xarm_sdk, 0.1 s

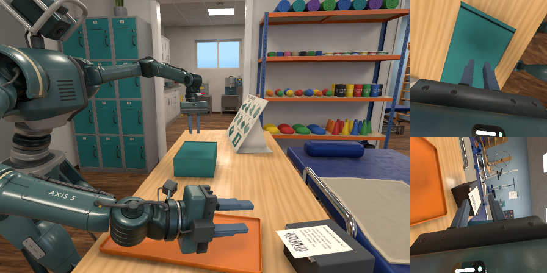R 624 -482 120, 96 24 -17, 17 0 99, 40. L 546 92 160, 1 -21 -98, -100 0 -1, 20. Base. Camera 524 -884 386, 7 97 -25, 100 -7 -1
right.set_servo_cartesian([624.2, -481.5, 120.1, 99.6, -2.2, 103.7])
right.set_gripper_position(306)
left.set_servo_cartesian([546.3, 92.1, 159.9, -179.5, -12.2, -90.1])
left.set_gripper_position(152)
base.move(0.0, 0.0, 0.0)

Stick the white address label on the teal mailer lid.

right.set_servo_cartesian([624.3, -481.7, 119.9, 99.6, -2.2, 103.7])
left.set_servo_cartesian([546.4, 92.2, 159.9, -179.5, -12.2, -90.1])
base.move(-3.2, -31.7, 1.6)
